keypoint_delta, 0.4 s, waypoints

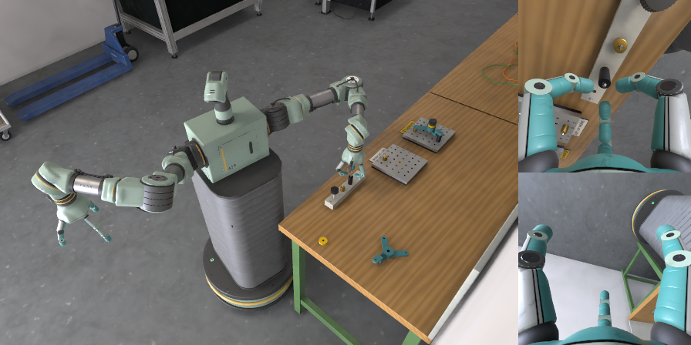R -620 913 676, 0 100 0, 84 0 54, 142, tips 0 -82 147, 71 41 147, -71 41 147. L 298 1172 1090, 0 100 0, -99 0 -17, 33, tips 0 24 133, 21 -12 133, -21 -12 133. Base. Camera 1264, -6 72 69, 100 8 0

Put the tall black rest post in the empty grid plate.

R500500500 L501557501504499499496500498t500500500i500500500m500500500 B500500500
